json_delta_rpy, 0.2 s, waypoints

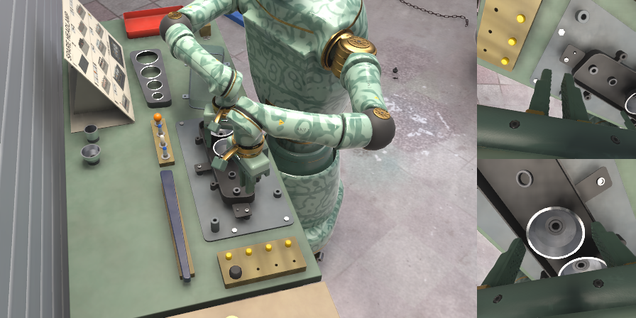R 443 130 87, 1 0 -100, 71 -70 1, 84. L 542 339 172, 0 0 -100, -14 -99 0, 15. Base. Camera 1057 946 1083, -44 -54 -72, -78 62 0

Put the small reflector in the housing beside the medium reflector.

{"right": {"position": {"x": 1.9, "y": -23.8, "z": 31.4}, "rotation": {"roll": 0.1, "pitch": 0.1, "yaw": 0.5}}, "left": {"position": {"x": -0.7, "y": -0.4, "z": 0.7}, "rotation": {"roll": 0.0, "pitch": 0.0, "yaw": 0.2}}, "base": {"forward": 0.0, "left": -0.2, "turn_left": 0.0}}
